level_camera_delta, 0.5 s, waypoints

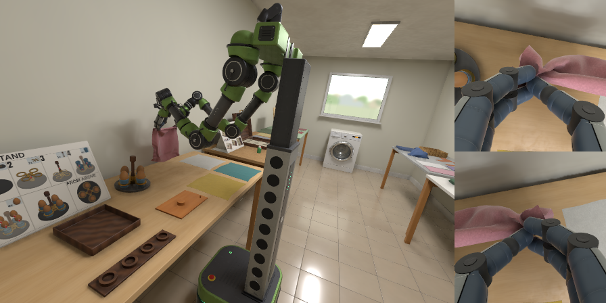R -323 254 1517, -37 91 19, 51 3 86, 0, tips 0 -6 145, 12 2 147, -12 3 147. L -406 255 1351, -38 91 19, 37 -4 93, 0, tips 0 5 145, 12 -3 147, -12 -3 147. Base. Camera 1381, 3 26 97, 99 -11 0

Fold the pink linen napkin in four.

R450527525499500500501t500524486i500480489m500480489 L450527524500500501501t500475485i500522488m500520488 B500500500
